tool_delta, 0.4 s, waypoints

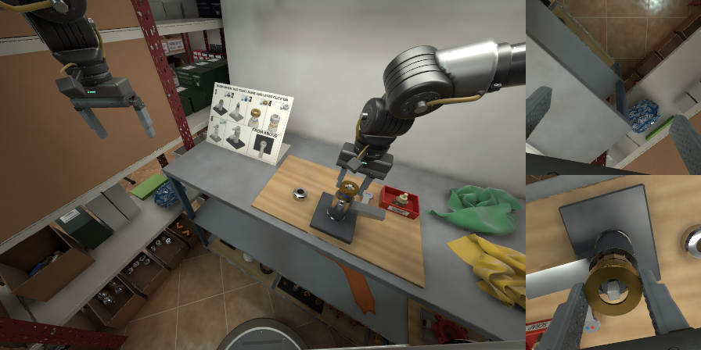R 247 372 337, 0 100 0, -86 0 51, 48. L -346 234 396, 0 100 0, -100 0 -4, 110. Base. Camera 542, 0 70 72, 100 0 0

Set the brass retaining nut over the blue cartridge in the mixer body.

R500501510500500500488 L501501499 B500500500
